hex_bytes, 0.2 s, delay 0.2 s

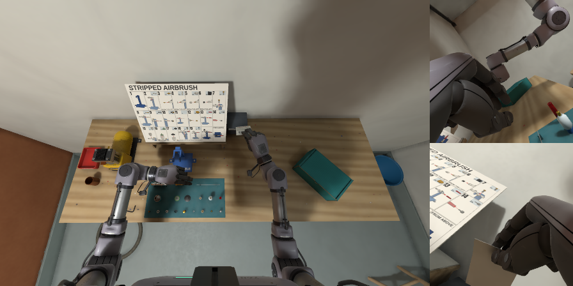R 142 661 302, -33 51 79, -20 -86 47, 0, tips 15 41 124, 21 53 125, 5 52 124, -12 43 55, -28 40 51. L -123 699 82, 70 71 -6, -71 70 6, 10, tips 15 -36 124, 22 -61 126, 5 -61 125, -11 -40 65, -27 -38 58. Base. Head 0 69. Camera 851, 0 93 36, 100 0 0

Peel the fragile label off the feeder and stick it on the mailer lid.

800800800800800800FFF800800800800800800800800800800800800800800800800800800800800800DF280080080080080080080080C7FD800800800800800800875623764800800
